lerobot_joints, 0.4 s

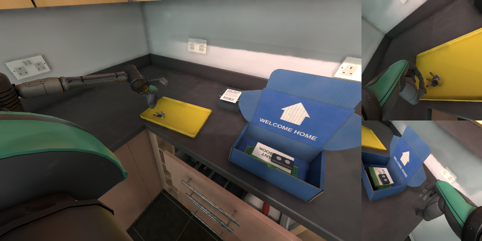R joints 77 79 -68 116 90 -45 0, 505 -231 177, 20 16 -97, 78 57 25, 30, tips 15 25 124, 21 69 125, 4 70 126, -13 70 121, -28 72 110. L joints 50 94 -57 104 61 -53 53, 461 525 62, -1 0 -100, -86 -50 1, 0, tips 18 -39 106, 19 -50 107, 6 -45 63, -10 -43 57, -22 -42 52. Torso joints 303. Base. Head 38 37. Camera 98 54 458, 58 50 -65, 62 -78 -4
{"right_j1.pos": 77.3, "right_j2.pos": 78.6, "right_j3.pos": -67.8, "right_j4.pos": 115.7, "right_j5.pos": 89.7, "right_j6.pos": -45.0, "right_j7.pos": 0.5, "right_grip.pos": 31, "right_thumb_x.pos": 14.9, "right_thumb_y.pos": 24.6, "right_thumb_z.pos": 124.3, "right_index_x.pos": 21.3, "right_index_y.pos": 68.9, "right_index_z.pos": 125.4, "right_middle_x.pos": 4.2, "right_middle_y.pos": 69.6, "right_middle_z.pos": 125.6, "right_ring_x.pos": -12.6, "right_ring_y.pos": 69.7, "right_ring_z.pos": 121.3, "right_little_x.pos": -27.6, "right_little_y.pos": 72.0, "right_little_z.pos": 109.6, "left_j1.pos": 50.1, "left_j2.pos": 94.2, "left_j3.pos": -57.3, "left_j4.pos": 103.6, "left_j5.pos": 61.3, "left_j6.pos": -53.1, "left_j7.pos": 52.7, "left_grip.pos": 0, "left_thumb_x.pos": 17.5, "left_thumb_y.pos": -38.6, "left_thumb_z.pos": 105.8, "left_index_x.pos": 19.4, "left_index_y.pos": -50.3, "left_index_z.pos": 107.1, "left_middle_x.pos": 6.5, "left_middle_y.pos": -44.8, "left_middle_z.pos": 63.2, "left_ring_x.pos": -9.8, "left_ring_y.pos": -42.9, "left_ring_z.pos": 56.7, "left_little_x.pos": -21.5, "left_little_y.pos": -41.6, "left_little_z.pos": 51.5, "t1.pos": 302.8, "forward.pos": 0.0, "left.pos": 0.0, "turn_left.pos": 0.0, "pan.pos": 38.5, "tilt.pos": 37.2}

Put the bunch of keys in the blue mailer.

{"right_j1.pos": 77.3, "right_j2.pos": 78.6, "right_j3.pos": -67.8, "right_j4.pos": 115.7, "right_j5.pos": 89.7, "right_j6.pos": -45.0, "right_j7.pos": 0.5, "right_grip.pos": 31, "right_thumb_x.pos": 15.1, "right_thumb_y.pos": 24.7, "right_thumb_z.pos": 124.3, "right_index_x.pos": 21.3, "right_index_y.pos": 68.8, "right_index_z.pos": 124.7, "right_middle_x.pos": 4.2, "right_middle_y.pos": 69.6, "right_middle_z.pos": 125.6, "right_ring_x.pos": -12.6, "right_ring_y.pos": 69.8, "right_ring_z.pos": 121.3, "right_little_x.pos": -27.6, "right_little_y.pos": 72.0, "right_little_z.pos": 109.6, "left_j1.pos": 46.8, "left_j2.pos": 96.0, "left_j3.pos": -61.3, "left_j4.pos": 104.0, "left_j5.pos": 56.1, "left_j6.pos": -41.9, "left_j7.pos": 54.7, "left_grip.pos": 5, "left_thumb_x.pos": 17.5, "left_thumb_y.pos": -32.3, "left_thumb_z.pos": 107.0, "left_index_x.pos": 17.5, "left_index_y.pos": -61.2, "left_index_z.pos": 108.4, "left_middle_x.pos": 6.5, "left_middle_y.pos": -43.9, "left_middle_z.pos": 73.0, "left_ring_x.pos": -9.7, "left_ring_y.pos": -41.2, "left_ring_z.pos": 62.0, "left_little_x.pos": -20.4, "left_little_y.pos": -39.1, "left_little_z.pos": 58.2, "t1.pos": 302.7, "forward.pos": -0.1, "left.pos": -0.1, "turn_left.pos": 0.0, "pan.pos": 38.4, "tilt.pos": 37.2}
